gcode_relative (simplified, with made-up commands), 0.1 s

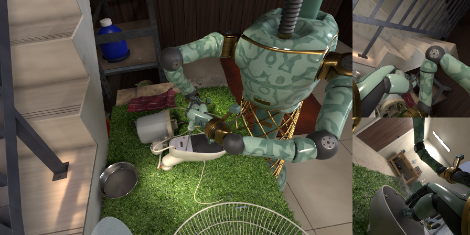R 285 -111 102, 36 35 -86, 37 79 48, 7, tips 12 30 104, 18 50 105, 4 50 105. L 301 -156 288, -83 -55 -10, -55 83 -7, 0, tips 30 -57 88, 16 -32 54, 5 -32 52. Camera 730 144 740, -52 -48 -71, -60 79 -10

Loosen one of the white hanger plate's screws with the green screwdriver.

T1 G91 G1 X0.0 Y0.0 Z0.0 A0.0 B0.0 C0.0 S28.2
T2 G91 G1 X5.7 Y-6.2 Z2.2 A-1.0 B1.4 C8.3 S0.0
